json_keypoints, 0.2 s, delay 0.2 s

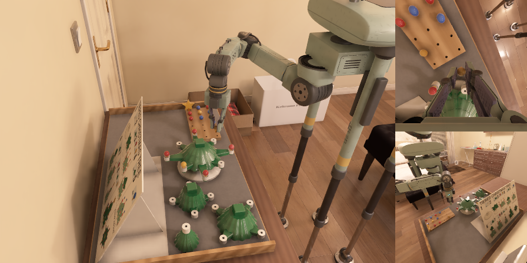R 574 -15 103, 0 0 -100, -86 51 0, 17. Base. Camera 798 901 756, -13 -80 -59, -99 16 0
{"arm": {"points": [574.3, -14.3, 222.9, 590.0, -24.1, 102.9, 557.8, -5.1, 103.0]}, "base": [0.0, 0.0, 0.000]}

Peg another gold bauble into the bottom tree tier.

{"arm": {"points": [596.5, 43.4, 250.6, 609.8, 35.4, 130.6, 582.5, 51.5, 130.7]}, "base": [-0.2, -0.2, 0.000]}
